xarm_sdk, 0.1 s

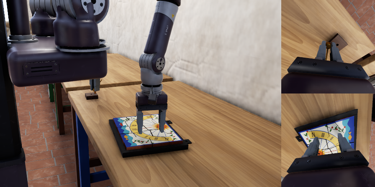R 291 -135 64, 0 0 -100, -95 32 0, 62. L 299 429 62, 0 0 -100, -39 92 0, 19. Base. Camera -135 -828 431, 47 84 -29, 87 -49 1
right.set_servo_cartesian([291.5, -134.9, 64.1, -179.9, 0.1, -108.9])
right.set_gripper_position(559)
left.set_servo_cartesian([299.2, 429.0, 62.1, -180.0, -0.2, -157.2])
left.set_gripper_position(168)
base.move(0.0, 0.0, 0.0)

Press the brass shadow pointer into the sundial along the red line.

right.set_servo_cartesian([301.2, -196.3, 89.2, -180.3, -0.1, -109.3])
left.set_servo_cartesian([307.8, 372.7, 63.2, -180.0, -0.2, -181.1])
left.set_gripper_position(2)
base.move(0.0, 0.1, 0.0)
